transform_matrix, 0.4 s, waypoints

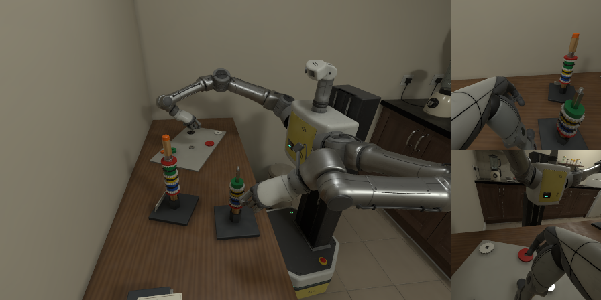R 580 -416 113, -31 -37 -88, -77 64 0, 32, tips 14 17 123, 17 83 125, 7 47 80, -11 44 71. L 479 372 230, 8 -49 -87, -99 -16 0, 32, tips 14 -17 123, 16 -84 124, 7 -47 80, -11 -43 71. Base. Camera 690 834 710, -21 -83 -52, -97 23 2
right matrix: -0.562 -0.769 -0.305 0.580 -0.672 0.640 -0.373 -0.416 0.482 -0.005 -0.876 0.113; gripper: 0.032; thumb: 0.014 0.017 0.123; index: 0.017 0.083 0.125; middle: 0.007 0.047 0.080; ring: -0.011 0.044 0.071
left matrix: 0.137 -0.987 0.079 0.479 -0.856 -0.158 -0.492 0.372 0.498 -0.001 -0.867 0.230; gripper: 0.032; thumb: 0.014 -0.017 0.123; index: 0.016 -0.084 0.124; middle: 0.007 -0.047 0.080; ring: -0.011 -0.043 0.071
base: 0.000 0.000 0.000

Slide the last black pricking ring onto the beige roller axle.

right matrix: -0.199 -0.973 -0.114 0.589 -0.842 0.229 -0.489 -0.533 0.502 -0.001 -0.865 0.046; middle: 0.007 0.047 0.081; ring: -0.011 0.043 0.072
left matrix: 0.137 -0.987 0.079 0.479 -0.856 -0.158 -0.492 0.372 0.498 0.000 -0.867 0.230; gripper: 0.031; middle: 0.007 -0.047 0.079
